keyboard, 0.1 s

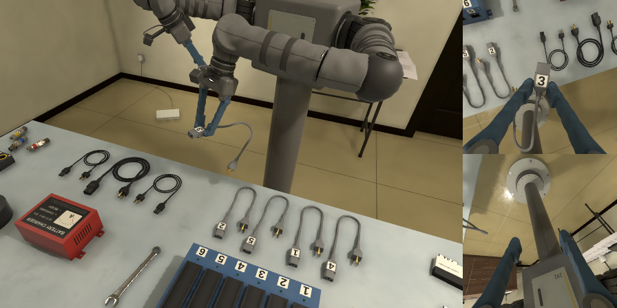R -88 343 916, 43 85 29, -38 -12 92, 72. L -63 434 675, -27 96 -12, -67 -10 73, 24. Camera 667, 2 61 79, 100 -3 0

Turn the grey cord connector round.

R> a1 f5 s10 i2 e2 l3 x6 L> d8 r3 w12 e4 j1 x24
